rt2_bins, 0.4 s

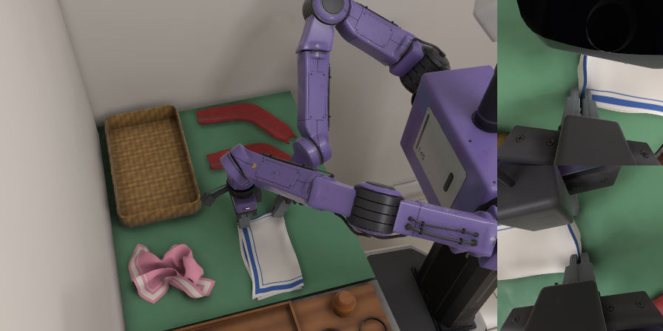R 460 -85 797, 38 13 -91, 6 -99 -12, 4. L 550 -75 793, -1 9 -100, -6 99 9, 7. Base. Camera 688 678 1976, -12 -61 -78, -98 19 1

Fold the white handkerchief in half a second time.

0 129 119 140 127 128 129 239 128 119 143 128 130 128 240 128 128 128
